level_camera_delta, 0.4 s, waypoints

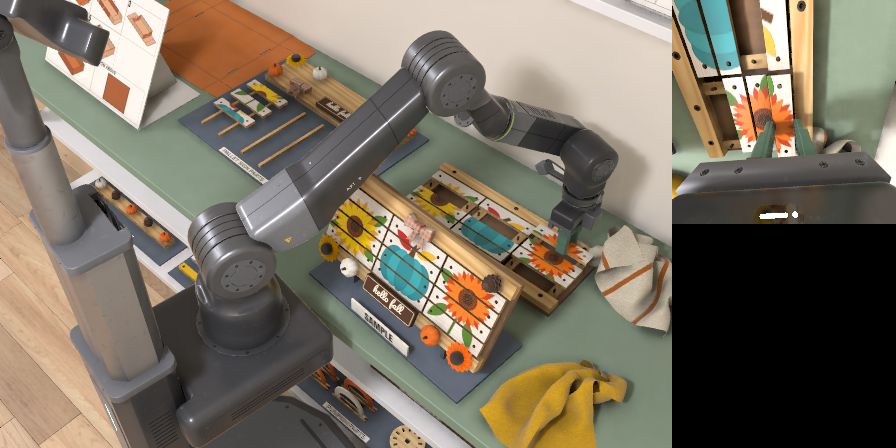R 434 1176 1037, 1 100 -1, 70 0 72, 27. Base. Camera 1229, -1 73 68, 100 2 0

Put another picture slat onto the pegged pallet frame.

R499501501500500500473
